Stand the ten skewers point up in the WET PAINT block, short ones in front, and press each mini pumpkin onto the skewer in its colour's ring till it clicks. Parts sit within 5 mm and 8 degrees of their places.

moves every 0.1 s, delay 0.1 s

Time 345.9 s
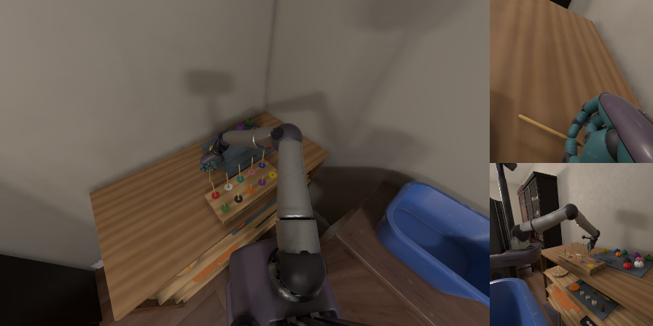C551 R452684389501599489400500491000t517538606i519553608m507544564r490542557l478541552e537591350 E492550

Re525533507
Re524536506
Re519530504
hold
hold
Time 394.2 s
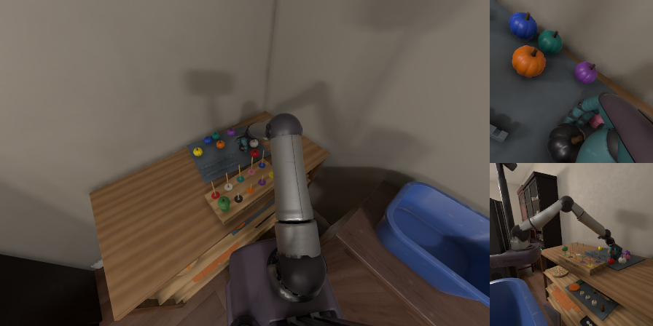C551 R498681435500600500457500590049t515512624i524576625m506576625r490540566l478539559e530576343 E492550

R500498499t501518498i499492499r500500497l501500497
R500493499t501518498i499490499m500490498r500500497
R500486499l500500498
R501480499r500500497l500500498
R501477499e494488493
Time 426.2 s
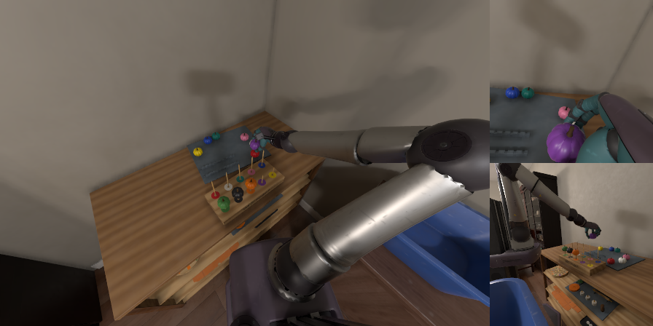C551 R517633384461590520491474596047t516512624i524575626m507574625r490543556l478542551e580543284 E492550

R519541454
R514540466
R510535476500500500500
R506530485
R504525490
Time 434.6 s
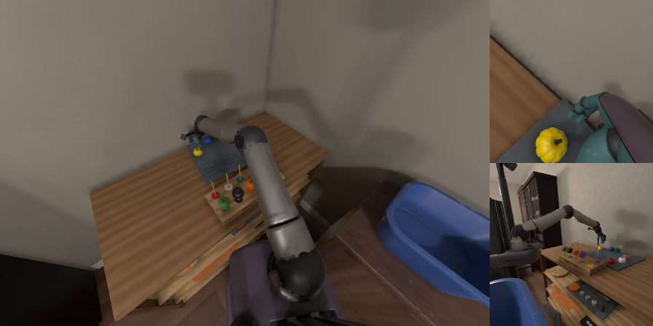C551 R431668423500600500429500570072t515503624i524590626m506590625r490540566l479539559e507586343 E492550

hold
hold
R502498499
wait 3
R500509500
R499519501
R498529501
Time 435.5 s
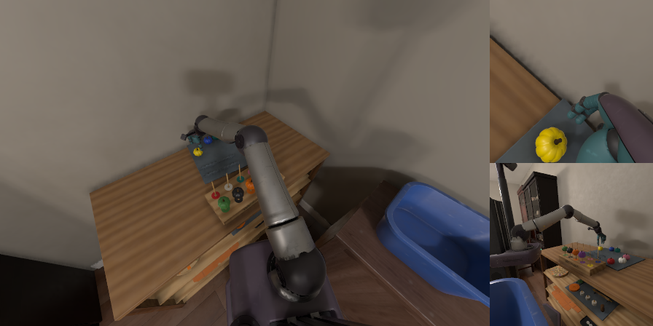C551 R431669423500600500429500570072t515503624i524590626m506590625r490540566l479539559e507587343 E492550

R497531502
R498528501
R499523500
R500514500
hold
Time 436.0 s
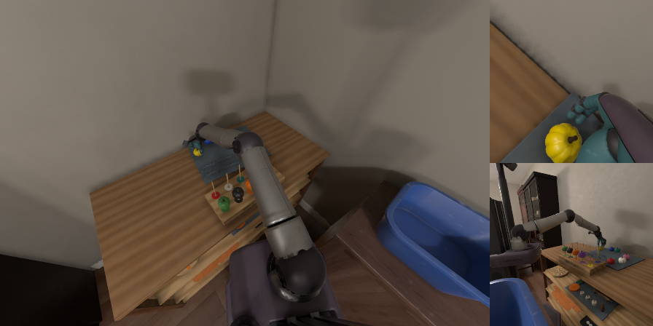C551 R429680424500600500429500570072t515503624i524590626m506590625r490540566l479539559e505594345 E492550

hold
Rt500506500i500497500m500495500
hold
Rt500506500i500497500m500495500
Rt500505500i500497500m500495500
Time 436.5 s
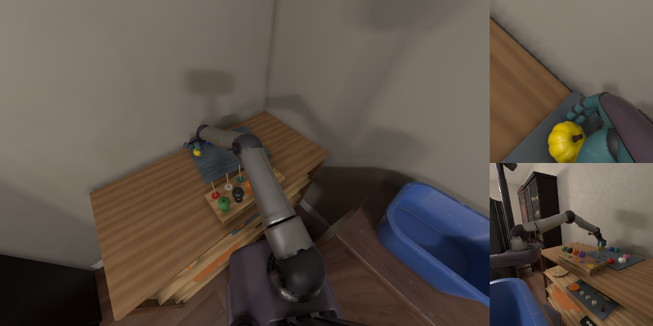C551 R429681424500600500429500570064t515508624i524587626m506586625r490540566l479539559e505595345 E492550

Rt500505500i500497500m500495500
Rt500504500i500496500m500495500
Rt500504500i500496500m500495500
Rt500504500i500496500m500495500
Rt500499500i500496500m501500500
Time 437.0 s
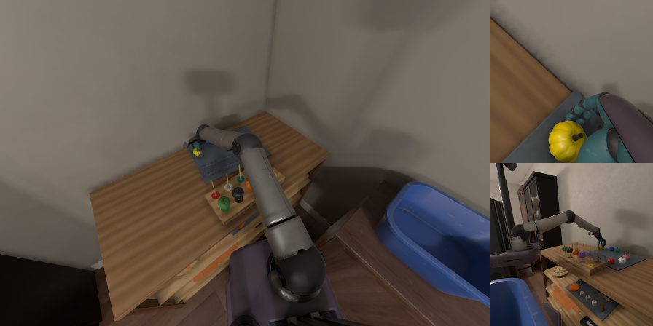C551 R429681424500600500429500570052t515513624i524582626m506579625r490540566l479539559e505595345 E492550

Ri500495500
Ri500499500m500501500
Rt500508499i500499499m500496499r500500499
Rt501516498i500496499m499493498r500500497l500501498
Rt501519498i499492499m500491498l501500497
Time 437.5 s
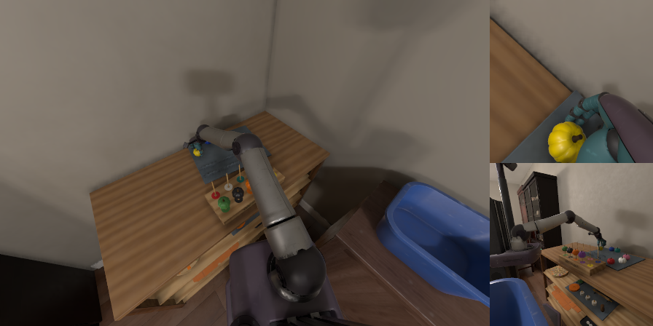C551 R429681424500600500429500570051t515514624i524580625m506579625r490540565l479539559e505595345 E492550

R501498499r500500497l501500497
R501493499t501517498i499490499m500490498r500500497l501500497
R501486499r500500497
R501479499r500500497l500500498
R501476499i499491499r500500497l500500498
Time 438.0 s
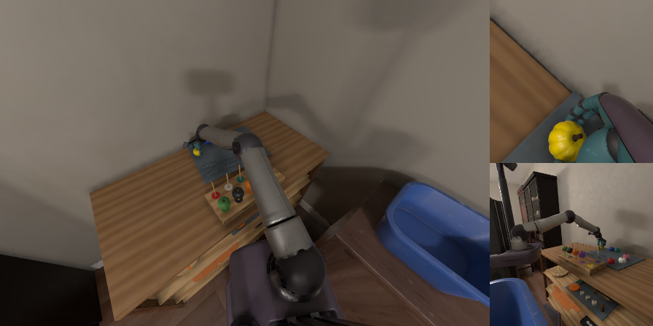C551 R429679424500600500429500570048t515515624i524579625m506578625r490540561l480539555e505593344 E492550

R501481499
hold
Rr499501498l500501499
hold
hold
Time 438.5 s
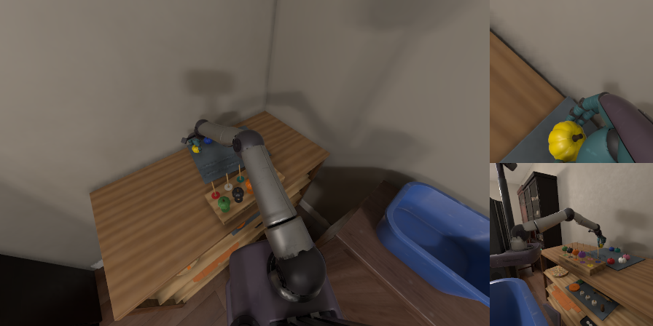C551 R429674424500600500429500570048t515515624i524579625m506578625r490541558l479540552e505590344 E492550

R507489497r500501499l500501499
R515477494
R527463489
R538455484500499500500t500518497r500501499l500501499
R547452480500498500500e545449487
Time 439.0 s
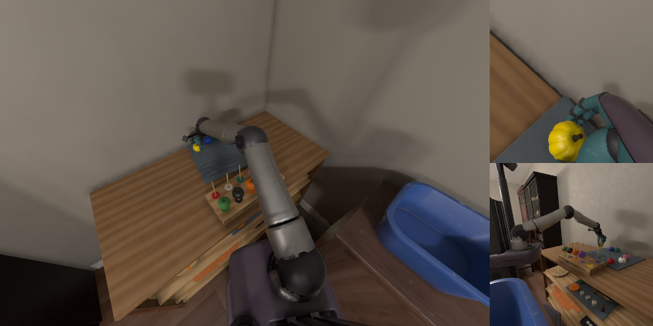C551 R434667422500600500429500570048t515515624i524579625m506578625r490542557l478541551e512580342 E492550

R552452477
R555454476499497500500
R556456475499497500500
R558459474499497500500
R559461474500497500500
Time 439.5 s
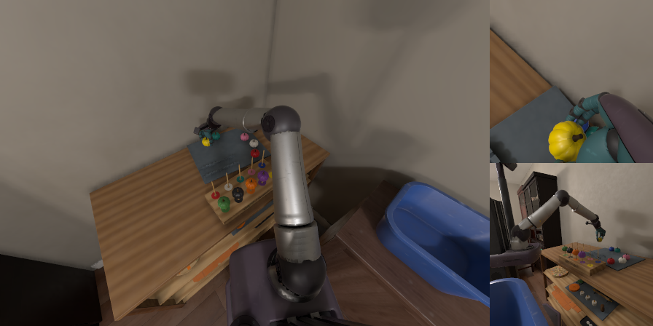C551 R454649414500600500427500568048t515515624i524579625m506578625r490542556l478542551e531561334 E492550

R561463473
R562466473499497500500
R564469472499497500500
R565473472499497500500
R566477472499497500500
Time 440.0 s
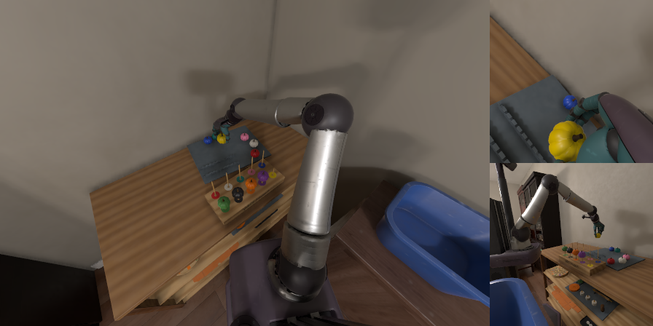C551 R478635404500600501424499565048t515515624i524579625m506578625r490542556l478542551e551549320 E492550

R567481471499497500500
R568487470499497500500
R569492470500496500500
R569500470e542499463
R568508471500496500500
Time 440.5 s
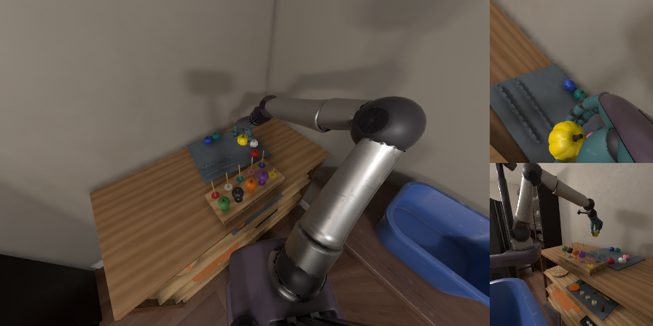C551 R505629393500600501422499562048t515515624i524579625m506578625r490542556l478542551e567544304 E492550

R566518471499496500500
R562526473499496500500
R555535475499497500500
R548541478499497500500
R536541483
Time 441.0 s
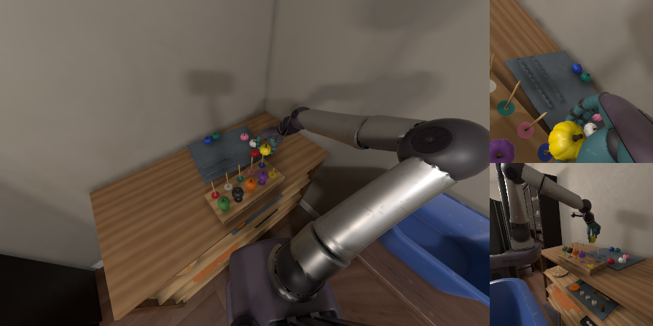C551 R529638383500600500419500558048t515515624i524579625m506578625r490542556l478542551e583549294 E492550

R526537487500498500500
R516531491
R510525494
R505517497
hold
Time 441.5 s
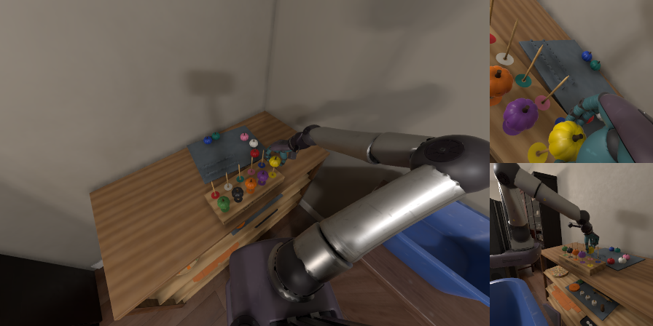C551 R538652378499600500418500557048t515515624i524579625m506578625r490542556l478542551e590555295 E492550

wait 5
R499499499
hold
hold
R498504499
R498508499
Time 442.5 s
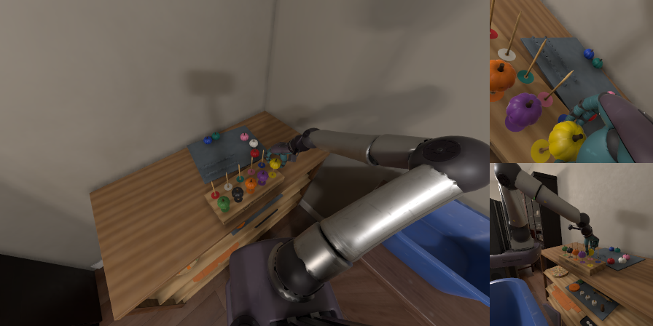C551 R538653378500600500418500557048t515515624i524579625m506578625r490542556l478542551e590555296 E492550

R498512499
R499513499
R500513499
R500513499
R500513499
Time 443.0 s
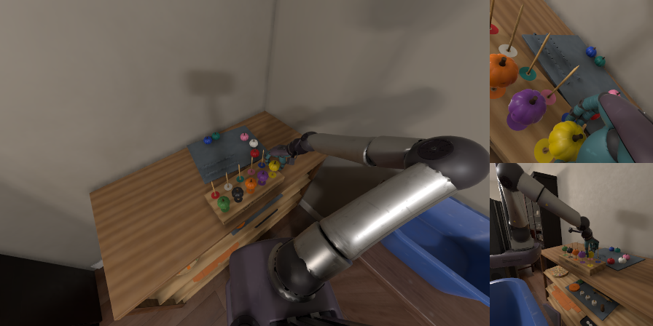C551 R538659379500600500418500557048t515515624i524579625m506578625r490542556l478542551e591557298 E492550

R500513499
R500511499
R500509499
hold
hold
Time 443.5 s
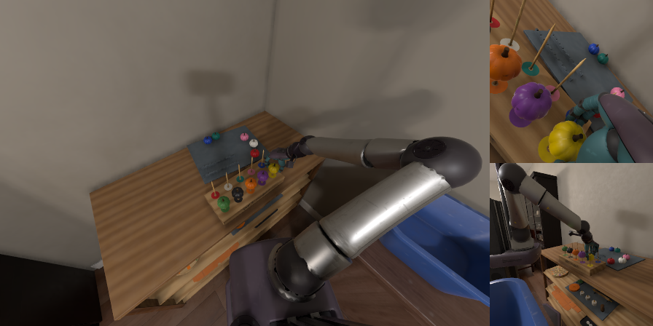C551 R538663379499600500418500557048t515515624i524579625m506578625r490542556l478542551e592560300 E492550

R500503498
hold
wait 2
Rt501509499i499496500m500496500
Rt500501500i500500501m500499500
Rt500498500i500502500m500502500
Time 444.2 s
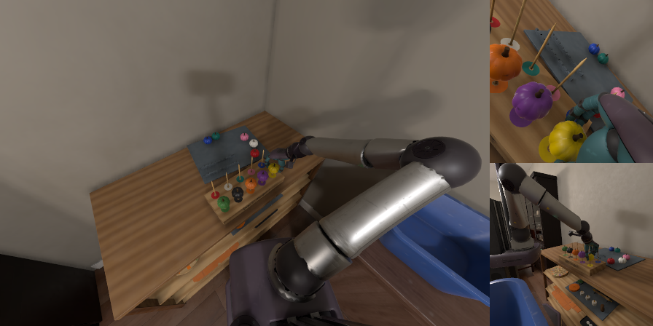C551 R538663379500600500418500557049t515515624i524580625m506578625r490542556l478542551e592560301 E492550

R500502499t500496500i500504500m500504500
Rt500489500i500510499m500511500r500499502l500499501
Rm500511500r500498506l501497503
Ri500506500r500499505l500499504
Rr500499503l500499503
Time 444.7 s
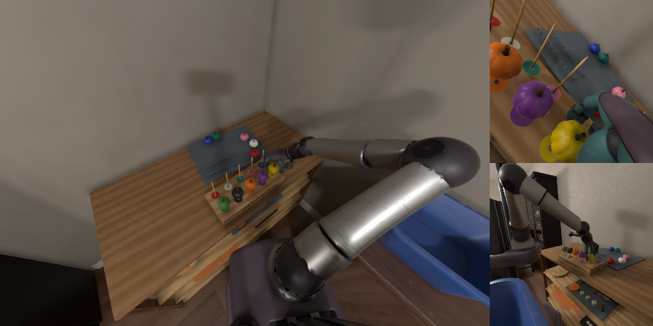C551 R538663378500600500418500557070t515504624i524589625m506589625r490541560l478540553e592560301 E492550

Rr500500502l501500506
Rr500500502
Rr500500502
Rr500500502l500500501
Rr500500502
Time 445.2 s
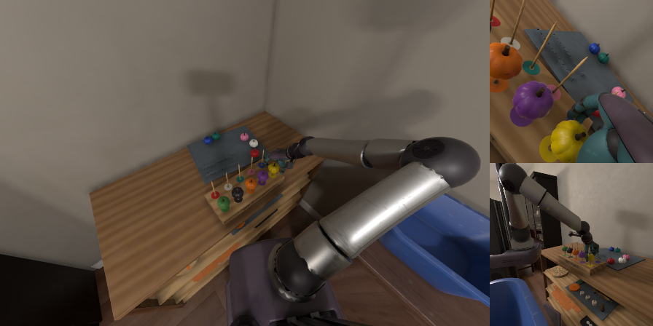C551 R538663378500600500418500557073t515503624i524590626m506590625r490540564l479539559e592560301 E492550

Rr500500502
Rr500500502
hold
R500498499
R499488499
R499475500
R498457502
R497444503
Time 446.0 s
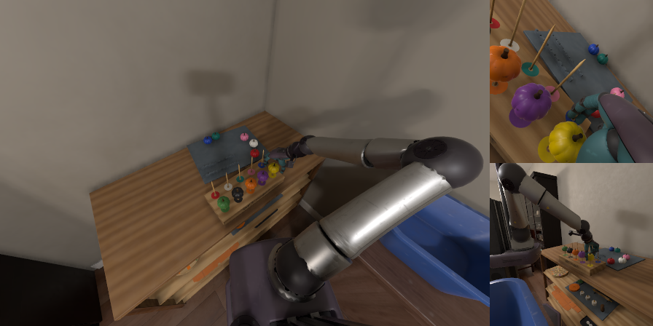C551 R538659378500600500418500557073t515503624i524590626m506590625r490540566l479539559e591557298 E492550

R496436505
R495432507
R494431509500501500500
R493430512
R492430514500502500500
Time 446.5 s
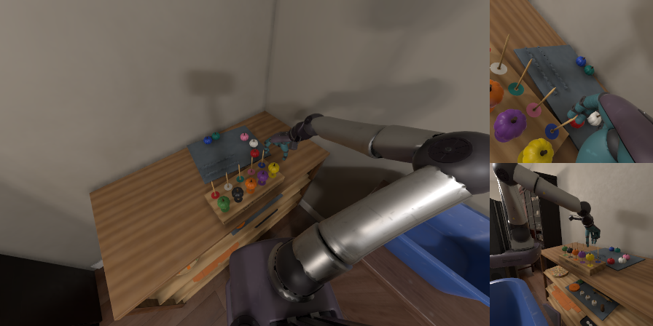C551 R536634382500600500418500557073t515503624i524590626m506590625r490540566l479539559e583547290 E492550

R491431517500502500500
R489433521500503500500
R486438526500503500500
R481450536500504500500
R477467544500505500500
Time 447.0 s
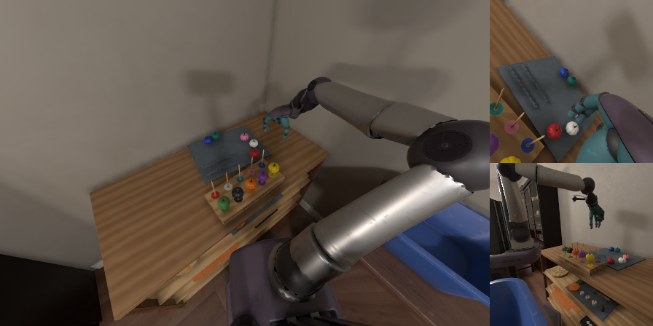C551 R532608390500600500420500560073t515503624i524590626m506590625r490540566l479539559e574542292 E492550

R477497547500505500500
R478523545500505500500
R481546538500504500500
R484557531500504500500
R487564525501503500500e503525536
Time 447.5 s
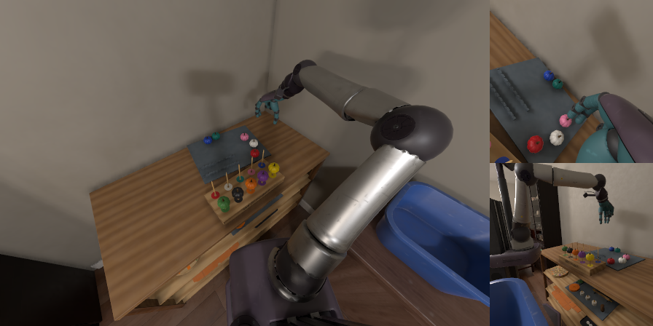C551 R524611407500600499424500565073t515503624i524590626m506590625r490540566l479539559e571549309 E492550

R489567521501503500500e504526533
R491568518501503500500e504527532
R492569516
R493569514501503500500
R494569512
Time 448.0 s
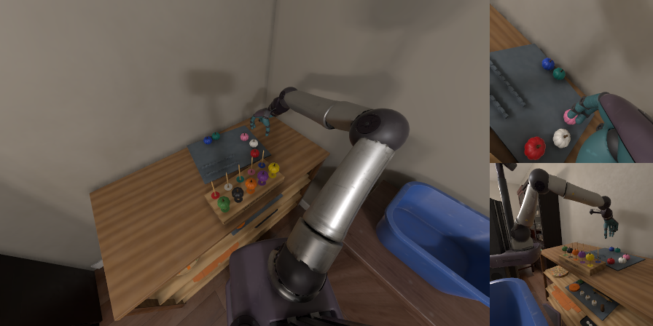C551 R519637416500600499426500568073t515503624i524590626m506590625r490540566l479539559e572560322 E492550

R495568510501502500500
R496565509501502500500
R497555506
R498543504
R499525501
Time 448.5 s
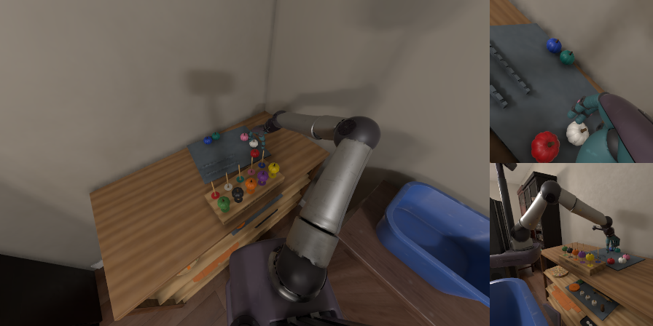C551 R518663420500600500428500570073t515503624i524590626m506590625r490540566l479539559e572572332 E492550

R500513500
hold
hold
R500499499
hold
